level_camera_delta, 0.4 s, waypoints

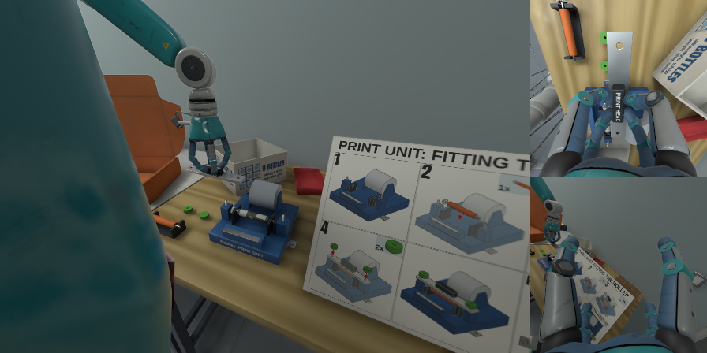R 385 -88 -18, -21 7 97, 92 36 18, 126, tips 0 -73 123, 72 0 123, 0 72 123, -72 0 123. L -134 186 412, 0 100 0, -39 0 92, 20, tips 0 15 121, 17 0 121, 0 -18 122, -17 0 121. Base. Head 54 27. Camera 334, 0 46 89, 100 0 0

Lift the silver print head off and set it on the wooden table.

R500500500 L449542541501500500485t500471477i459499461m500541461r540499461 B500500500 E499499
